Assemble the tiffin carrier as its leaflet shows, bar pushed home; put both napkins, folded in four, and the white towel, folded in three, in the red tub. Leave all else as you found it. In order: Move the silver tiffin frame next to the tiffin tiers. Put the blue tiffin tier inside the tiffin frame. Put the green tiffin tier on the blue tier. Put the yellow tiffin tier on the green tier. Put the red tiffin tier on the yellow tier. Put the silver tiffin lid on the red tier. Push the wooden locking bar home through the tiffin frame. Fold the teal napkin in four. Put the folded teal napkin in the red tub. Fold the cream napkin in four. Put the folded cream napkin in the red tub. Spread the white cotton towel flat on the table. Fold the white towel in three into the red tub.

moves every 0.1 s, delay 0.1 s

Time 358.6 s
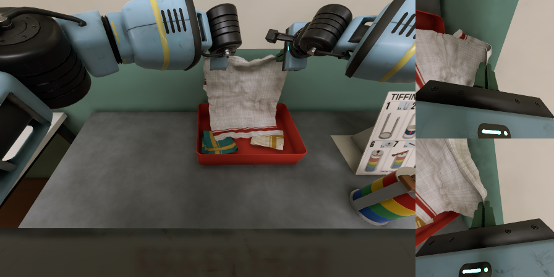C552 R562567390499561579500421561002e613532289 L508566387500561579499421561002e443529303 E500552

hold
L500500500
hold
hold
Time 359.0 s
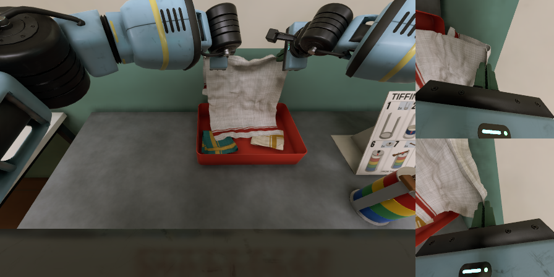C552 R562567390500562579500421562002e613532289 L508566387499561579499421561002e443529303 E500552

hold
hold
hold
hold
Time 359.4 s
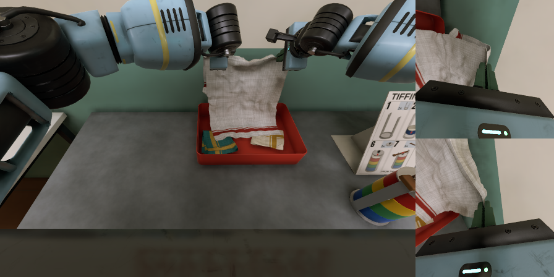C552 R562567390499562579500421562002e613532289 L508566387499562579499421561002e443529303 E500552

hold
hold
hold
hold
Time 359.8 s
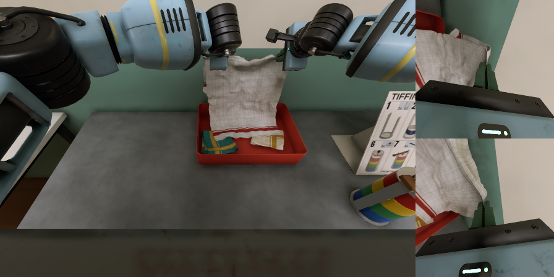C552 R562567390500562579500421562002e613532289 L508566387499562579499421562002e443529303 E500552

hold
hold
hold
hold
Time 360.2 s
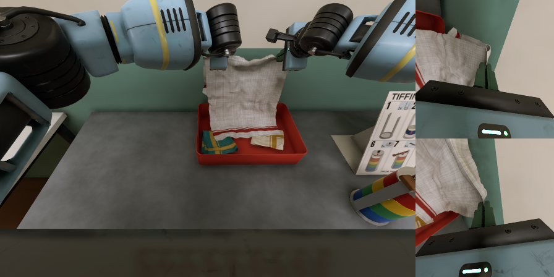C552 R562567390500562579500421562002e613532289 L508566387499562579499421562002e443529303 E500552

hold
hold
hold
hold
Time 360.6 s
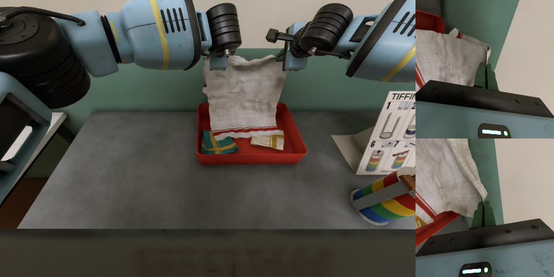C552 R562567390500562579500421562002e613532289 L508566387499562579499421562002e443529303 E500552

hold
hold
hold
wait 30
R500499498 L500499498
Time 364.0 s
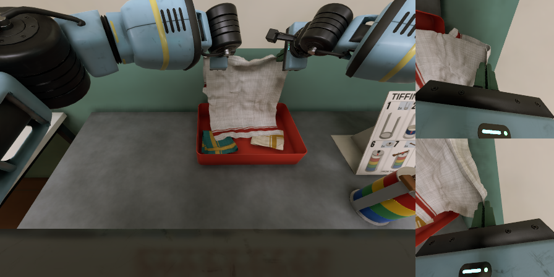C552 R562567390500562579500421562002e613532289 L508566387499562579499421561002e443529303 E500552

R500497496 L500497496
R500494493 L500494492
R500491489 L500492489
R500489486 L500489486e494487497
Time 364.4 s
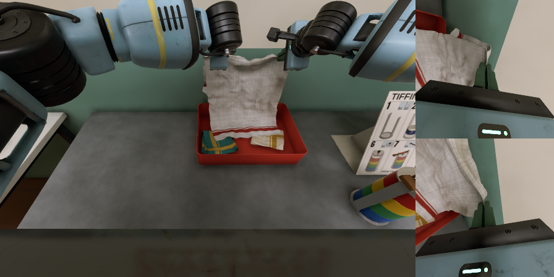C552 R562565387499562579500421562002e614531288 L508565385500561579499421561002e442528303 E500552

R500488484500500499500 L500488485
R500488484 L500487484
R500489484 L500489484
R500487484 L500487484
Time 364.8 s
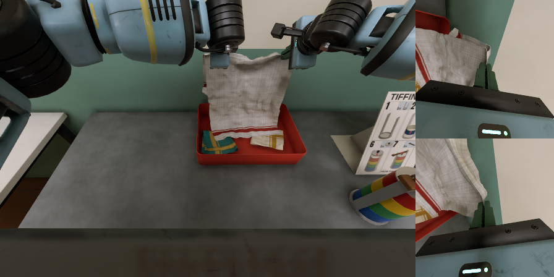C552 R562560381500562579499421562002e617529285 L508560378500561579499421561002e439523302 E500552

R500488484 L500487484
R501487484 L500487484
R500487484 L500488484
R500487485 L500487485
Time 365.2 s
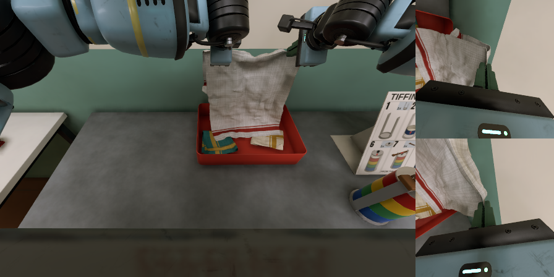C552 R562554373500561579499421561002e621526281 L508554370499561579499421561002e436518300 E500552

R500487485 L500487485
R500487485 L500487485
R500486486 L500486485
R500485487 L500485486
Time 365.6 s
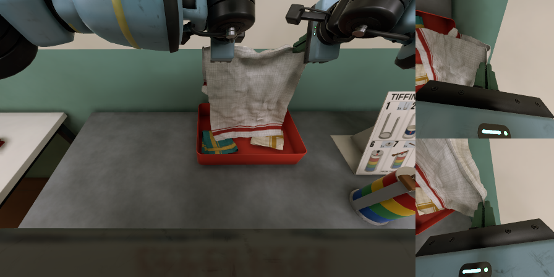C552 R562548367500561579499421561002e623524278 L508548364499561579499421561002e434514299 E500552

R499485487e503490493 L501484487e499495498
R500484488e501492497 L500484488e499490495
R500483488e502492494 L500484488
R501486487e502493494 L500485487
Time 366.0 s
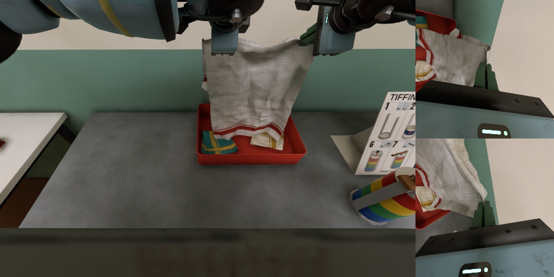C552 R562542362500562579499421562002e624521275 L508542359499561579500421561002e434511297 E500552

R500481486 L501482486
R500485485 L500486486
R500485486 L500486486
R500490485 L500489484
